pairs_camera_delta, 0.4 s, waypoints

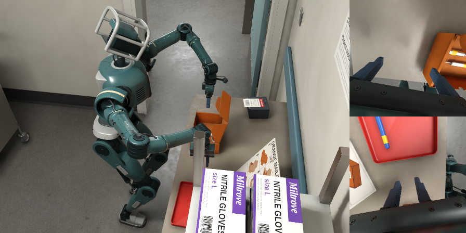R 133 223 1658, 6 74 67, -99 -5 15, 32. L 203 -95 2050, 1 80 59, -19 59 -79, 110. Base. Camera 1410, -3 -74 -67

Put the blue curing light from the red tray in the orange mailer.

R: position x=+31 y=+113 z=-105 rotation rx=+0.3 ry=-1.9 rz=+1.5 | L: position x=+0 y=+0 z=+0 | base forward=+0 left=+0 turn_left=+0.0
